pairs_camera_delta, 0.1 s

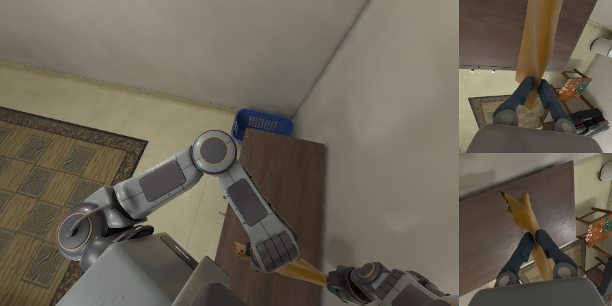R 300 382 477, -9 62 78, -27 74 -62, 3. L 79 320 501, -8 62 78, -28 74 -62, 4. Base. Head 37 69. Camera 846, 0 -36 -93

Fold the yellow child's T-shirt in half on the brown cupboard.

R: position x=-1 y=+5 z=-11 rotation rx=-4.7 ry=-2.4 rz=-2.8 grip=+2 | L: position x=-5 y=+18 z=-17 rotation rx=-4.7 ry=-2.8 rz=-3.1 grip=-4
